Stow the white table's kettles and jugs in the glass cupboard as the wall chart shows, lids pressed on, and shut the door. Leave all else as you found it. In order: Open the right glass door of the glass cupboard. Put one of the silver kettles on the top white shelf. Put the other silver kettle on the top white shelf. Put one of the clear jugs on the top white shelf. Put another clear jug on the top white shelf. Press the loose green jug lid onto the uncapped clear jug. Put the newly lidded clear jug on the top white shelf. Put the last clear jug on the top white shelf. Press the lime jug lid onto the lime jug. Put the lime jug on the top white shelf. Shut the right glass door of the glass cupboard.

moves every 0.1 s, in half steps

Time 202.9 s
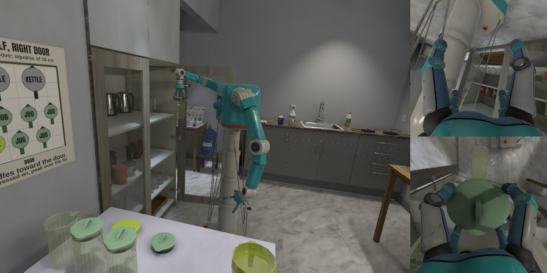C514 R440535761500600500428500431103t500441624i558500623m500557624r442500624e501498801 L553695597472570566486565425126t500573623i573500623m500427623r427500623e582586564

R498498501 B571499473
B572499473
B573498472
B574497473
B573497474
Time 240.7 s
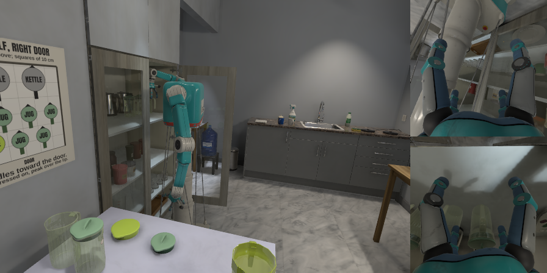C514 R375535766487599504413490452126t500430623i570500623m500570623r431500623e438499809 L455696596481570569477565428126t500573623i573500623m500427623r427500623e476586560

B468500496
B462500495
B456501493
B451501492
B446500493
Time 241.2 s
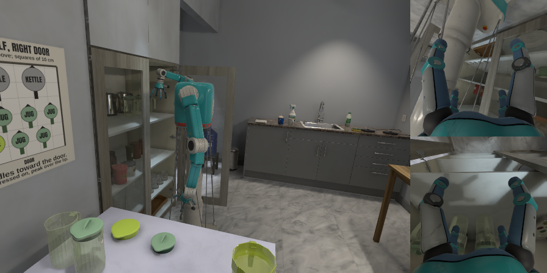C514 R395535765487599504412490453126t500430623i570500623m500570623r431500623e461499807 L473696595482570569476565428126t500573623i573500623m500427623r427500623e496586558

B441500494
B438501492
B435501491
B431501492
B429500492
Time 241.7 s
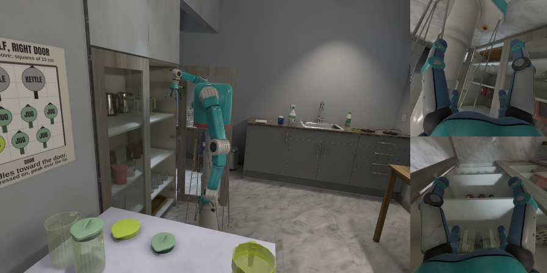C514 R433535763487599504411490455126t500430623i570500623m500570623r431500623e497499805 L508696591483570569475565428126t500573623i573500623m500427623r427500623e528586554

B428500492
B426501490
B425501490
B426501492
B427501492
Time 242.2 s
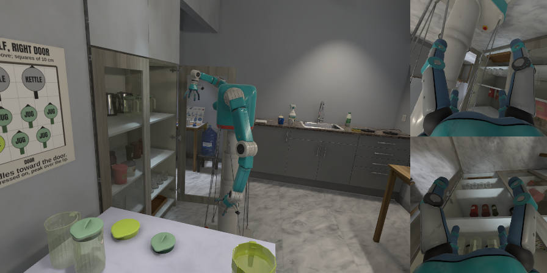C514 R475535760487599505411490456126t500430623i570500623m500570623r431500623e539499801 L546696587484570570473565429126t500573623i573500623m500427623r427500623e565586550

B428501491
B429501492
B432500492
B436500493
B439501491
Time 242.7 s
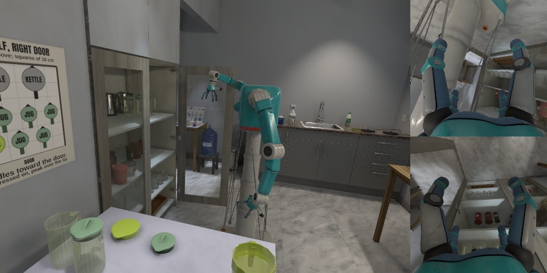C514 R514535757486599505410490458126t500430623i570500623m500570623r431500623e578499796 L582696582485570570472565429126t500573623i573500623m500427623r427500623e600586545

B442501492
B447501494
B453501495
B458501496
B463501497
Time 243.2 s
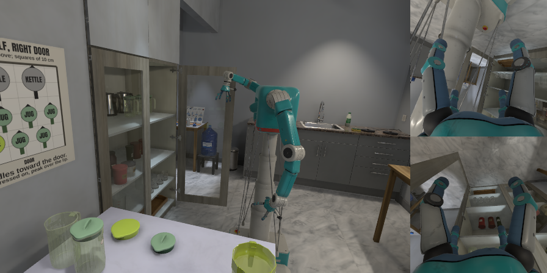C514 R543535754487599505409490460126t500430623i570500623m500570623r431500623e608499793 L608696579487570570470565430126t500573623i573500623m500427623r427500623e624586541

B470501498
B476501499
B482501501
B489501501
hold
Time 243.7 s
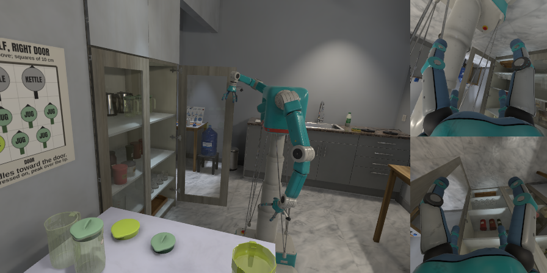C514 R556535753487599505409490461126t500430623i570500623m500570623r431500623e621499791 L619696577487570570470565430126t500573623i573500623m500427623r427500623e635586539

B501501504
B505501509
B509501516
B513501521
B517502526
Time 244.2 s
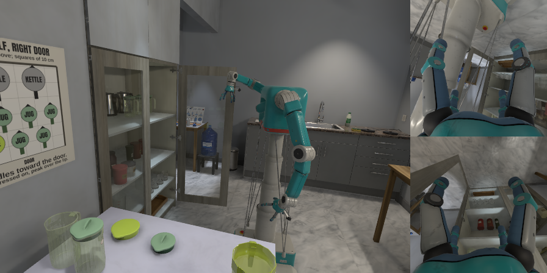C514 R548535751486599505410490457126t500430623i570500623m500570623r431500623e612499791 L618696577484570570472565429126t500573623i573500623m500427623r427500623e636586540

B521502531
R496498498 B525502535
B528502538
B531502543
L500498500 B534503547
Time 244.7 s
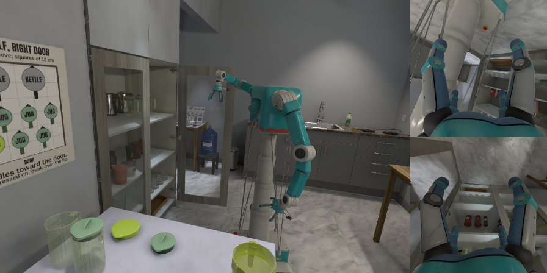C514 R523535740486599503417490446126t500430623i570500623m500570623r431500623e577499787 L615696577475570567482565426126t500573623i573500623m500427623r427500623e638586542

B537504552
B540504555
B542504558
R497498499 L500498500 B545505562
B547506564
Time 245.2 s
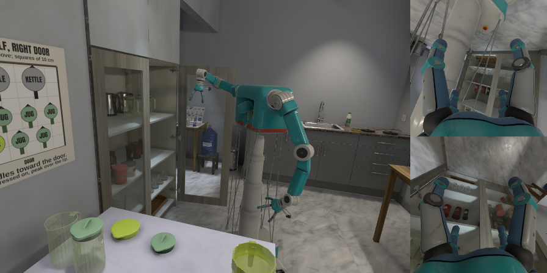C514 R479535710486599499433490427126t500430623i570500623m500570623r431500623e523499771 L610696575459570559501565424126t500573623i573500623m500427623r427500623e640586547

B549506566
B551506567
R502498500 B553507569
B555508569
B556509569
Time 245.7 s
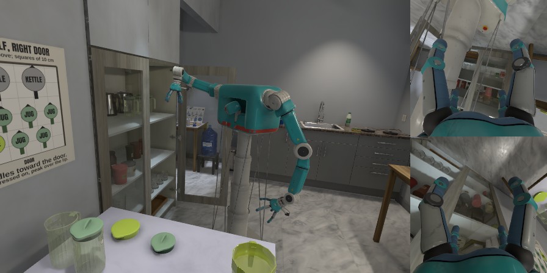C514 R439535662487599495458490410126t500430623i570500623m500570623r431500623e464499733 L604696572444570544523565428126t500573623i573500623m500427623r427500623e641586555

B556509570
B557510570
B558511569
B558512569
B556512570
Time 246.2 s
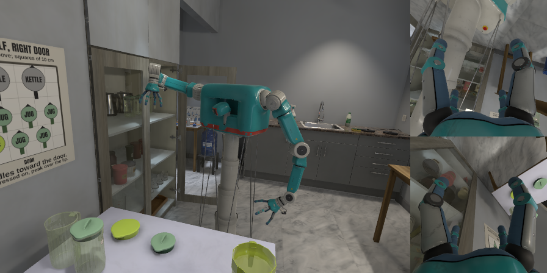C514 R413535601489599491487490401126t500430623i570500623m500570623r431500623e414499676 L597696566433570525545565438126t500573623i573500623m500427623r427500623e638586561

B555513570
B554514566
B553515564
B551515563
B549516561
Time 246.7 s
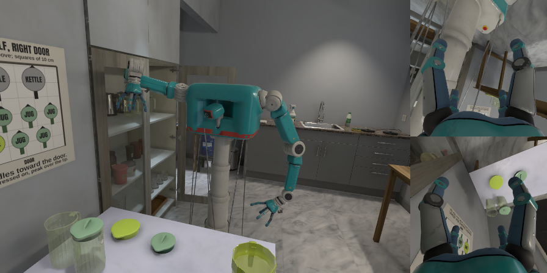C514 R406535542492599489515490402126t500430623i570500623m500570623r431500623e384499608 L593696559429570505560565453126t500573623i573500623m500427623r427500623e633586567

B547518556
B545519553
B542520550
B540520546
B538522541
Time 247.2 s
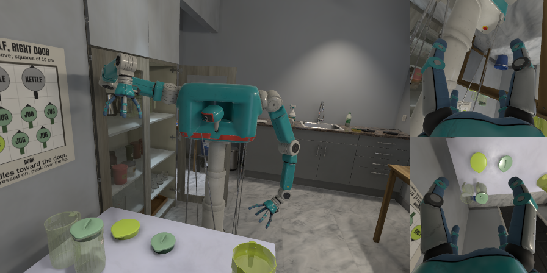C514 R416535481495599487543490410126t500430623i570500623m500570623r431500623e376499545 L590696552430570485571565473126t500573623i573500623m500427623r427500623e627586570

B536523536
L503498500 B533523532
B531524527
R498498504 L500498500 B529525521
B527525515
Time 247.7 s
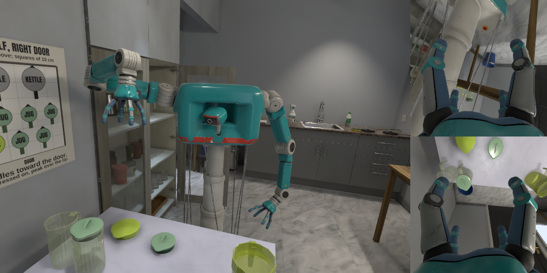C514 R430535449498599486557490419126t500430623i570500623m500570623r431500623e380499503 L589696548434570473575565485126t500573623i573500623m500427623r427500623e622586572

B524525510
B521526504
B517526498
B513526492
R499496507 B509527487
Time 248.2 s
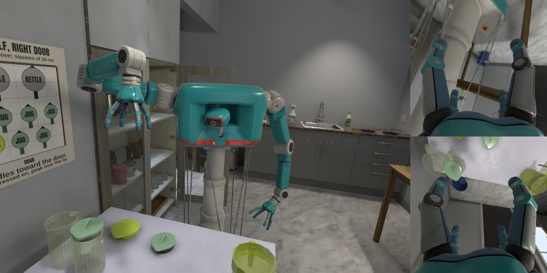C514 R439535432499599486565490424126t500430623i570500623m500570623r431500623e384499484 L589696545436570467576565492126t500573623i573500623m500427623r427500623e620586572

hold
hold
hold
hold
hold
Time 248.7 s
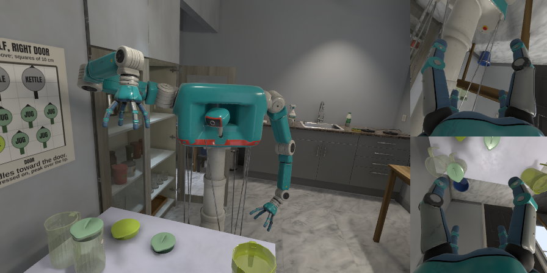C514 R437535434499599486563490423126t500430623i570500623m500570623r431500623e383499487 L590696542436570469575565490126t500573623i573500623m500427623r427500623e621586569

R507524501502502499500 B500500500
R515552499502504499500
R523576501504506498500
R525590496504508500500
R529602491506508499500
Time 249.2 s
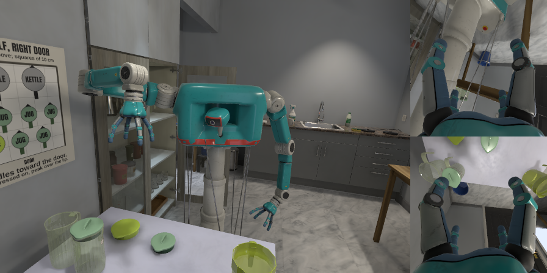C514 R441550434498599489559492420126t500430623i570500623m500570623r431500623e384505483 L589696543436570468575565490126t500573623i573500623m500427623r427500623e621586570

R529604496506508499500
R528602501506508499500 L500498500
R528600505504508498500
R529600516504508498500
R530598529506506499500
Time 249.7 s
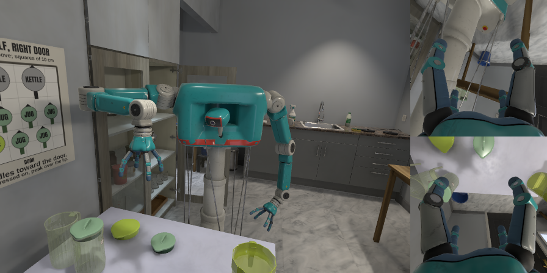C514 R448576434499600494553495416126t500430623i570500623m500570623r431500623e388520476 L590696543436570469575565490126t500573623i573500623m500427623r427500623e621586569

R527590547506506499500e507548496
R524582562504506498500e502540504
R519576574504506498500
R517574577504504498500 L499498503
R513578570502504499500
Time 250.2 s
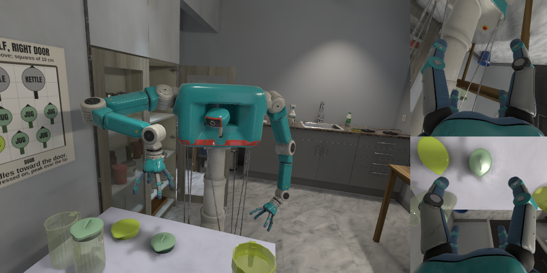C514 R455602450500600499548499412126t500430623i570500623m500570623r431500623e389532477 L589696542436570469575565490126t500573623i573500623m500427623r427500623e622586569

R512586560502504499500
R509594545
R506602528502502499500
R503606514
R500606504
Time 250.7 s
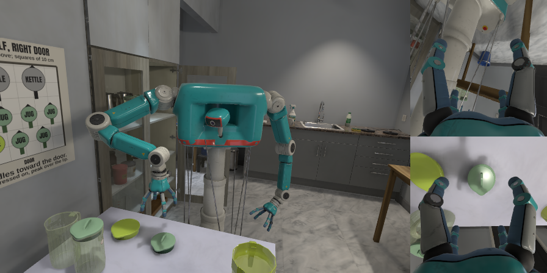C514 R458625461500600500546500411126t500430623i570500623m500570623r431500623e392549481 L589696542436570469575565490126t500573623i573500623m500427623r427500623e622586569

R498602501
R498594501
R500574500e525536505
R498554501
R499526498
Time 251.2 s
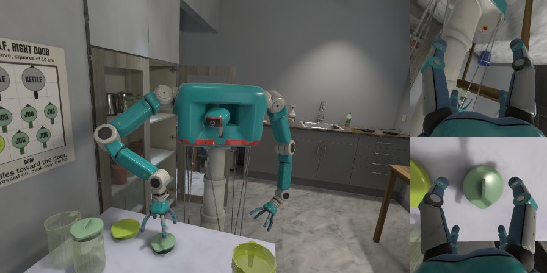C514 R458651461500600500546500411126t500430623i570500623m500570623r431500623e398561484 L590696543436570469575565490126t500573623i573500623m500427623r427500623e621586569

R501508502
R500498500
hold
R501500502
R515514506500498500500
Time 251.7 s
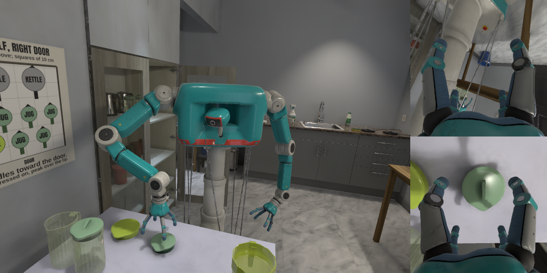C514 R458653461500600500546500411126t500430623i570500623m500570623r431500623e399562484 L589696542436570469575565490126t500573623i573500623m500427623r427500623e621586569

R526530511500496500500
R522544511
R510552506
R501548502
R500538500t500505500i496500500m500496500r504500500
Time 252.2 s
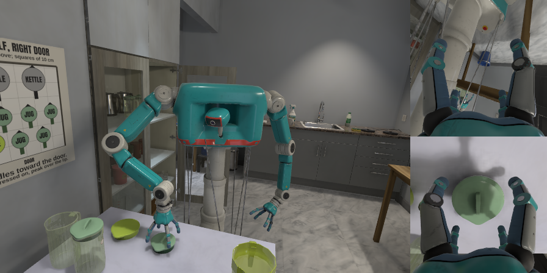C514 R462663463500600500548500412126t500430623i570500623m500570623r431500623e405569485 L589696542436570469575565490126t500573623i573500623m500427623r427500623e621586569

R500532500t500512500i488500500m500489500r511500500
R500528500t500512500m500489500r511500500
R498516501t500509500i490500500m500490500r511500500
Rt500506500i490500500m500490500r510500500
Rt500502502i488500501m500488501r512500501
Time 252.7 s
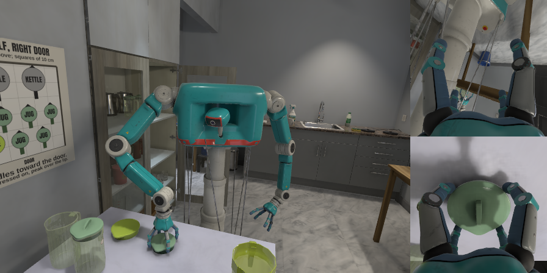C514 R462670463500600500548500412104t500442623i559500623m500559623r441500623e408572486 L590696542436570469575565490126t500573623i573500623m500427623r427500623e621586569

Rt500512502i474500500m500474500r526500500
Rt500522501i462500497m500462497r538500497
hold
Rt500522500i465500496r535500496
hold
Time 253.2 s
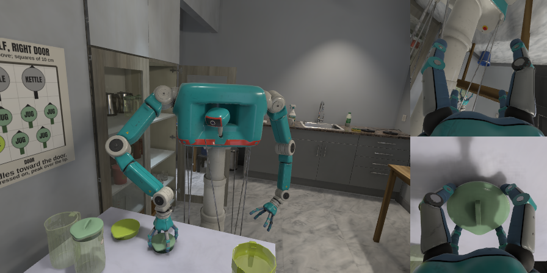C514 R462670463500600500547500412099t500443624i555500624m500555624r445500624e408572486 L590696542436570469575565490126t500573623i573500623m500427623r427500623e621586569

Rm500466496
hold
hold
hold
R500472500i466499496r534499496
